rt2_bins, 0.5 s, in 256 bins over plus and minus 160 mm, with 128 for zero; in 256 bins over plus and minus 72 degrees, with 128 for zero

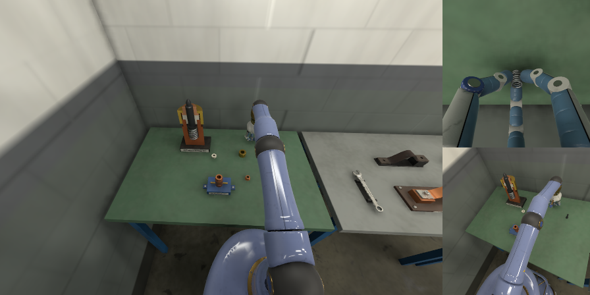R 764 -1 23, 20 0 -98, 50 86 10, 14, tips 0 -14 147, 13 8 147, -13 8 147. Base. Camera 20 154 724, 68 3 -73, 4 -100 0

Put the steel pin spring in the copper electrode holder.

0 113 136 154 128 130 136 255 128 135 123 119 123 121 136 123 122 128 128 128
